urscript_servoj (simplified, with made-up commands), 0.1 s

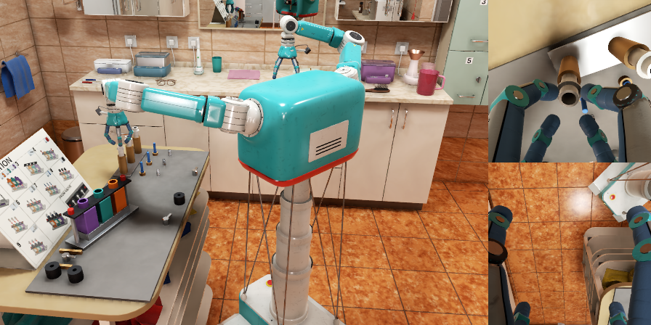R joints 86 77 -54 112 -69 105 149, 390 -300 319, 0 0 -100, 0 100 0, 126, tips 0 -73 123, 72 0 123, 0 72 123, -72 0 123. L joints 87 71 -95 72 -73 77 -5, 532 453 155, 0 0 -100, 93 -37 0, 33, tips 0 23 123, 23 0 123, 0 -23 123, -23 0 123. Torso joints 494. Base. Camera -958 1045 868, 68 -56 -47, -63 -78 0
right: servoj([1.4984, 1.3370, -0.9502, 1.9564, -1.2100, 1.8399, 2.5989])
right: rq_move(0)
right: set_thumb([0.000, -0.073, 0.123])
right: set_index([0.072, 0.000, 0.123])
right: set_middle([0.000, 0.072, 0.123])
right: set_ring([-0.072, 0.000, 0.123])
left: servoj([1.5259, 1.2346, -1.6558, 1.2618, -1.2751, 1.3482, -0.0957])
left: rq_move(189)
left: set_thumb([0.000, 0.023, 0.123])
left: set_index([0.023, 0.000, 0.123])
left: set_middle([0.000, -0.023, 0.123])
left: set_ring([-0.023, 0.000, 0.123])
set_torso([0.494])
set_base([0.000, 0.000, 0.0000])

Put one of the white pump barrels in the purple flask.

left: servoj([1.5052, 1.2251, -1.6572, 1.2548, -1.2801, 1.3283, -0.0984])
left: set_thumb([0.000, 0.024, 0.123])
set_base([0.000, 0.000, 0.0001])
